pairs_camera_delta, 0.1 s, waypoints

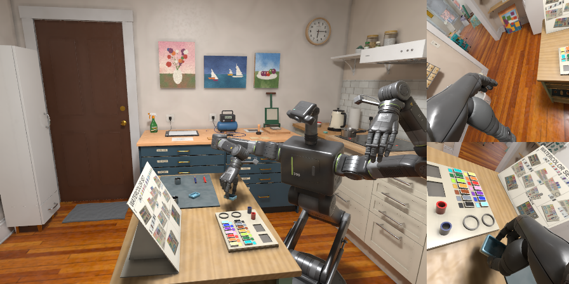R 85 265 1273, -1 98 19, -61 14 -78, 20, tips 15 22 124, 15 70 125, 7 45 63, -10 41 56, -22 42 51. L 532 39 850, 0 97 23, 67 -17 72, 96, tips 15 12 123, 21 -106 124, 4 -106 125, -13 -107 122, -28 -104 102. Base. Camera 632, 0 -97 -23

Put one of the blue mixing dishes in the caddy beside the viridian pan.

R: position x=+41 y=+19 z=-76 rotation rx=-1.4 ry=+12.5 rz=+2.7 grip=-15 thumb thumb_x=+1 thumb_y=+13 thumb_z=-3 index index_x=+2 index_y=-13 index_z=-3 middle middle_x=+0 middle_y=+0 middle_z=+0 ring ring_x=+0 ring_y=+1 ring_z=+0 little little_x=+1 little_y=-1 little_z=+0 | L: position x=+0 y=+0 z=-2 rotation rx=+0.1 ry=-0.1 rz=+0.0 | base forward=+0 left=+0 turn_left=+0.0
